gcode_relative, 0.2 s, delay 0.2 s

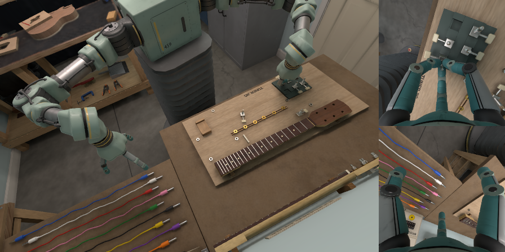R 419 -423 167, 1 0 -100, 0 100 0, 142, tips 0 -82 147, 71 41 147, -71 41 147. L 450 340 67, -22 27 -94, 75 66 2, 3, tips 0 10 146, 8 -5 146, -8 -4 146. Base. Camera 795 -282 739, -51 17 -84, 53 83 -16

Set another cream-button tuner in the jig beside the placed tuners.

T2 G91 G1 X0.2 Y-1.3 Z-2.4 A0.0 B0.0 C0.0 S0.0
T2 M100 (thumb) 0.0 -0.4 -1.1
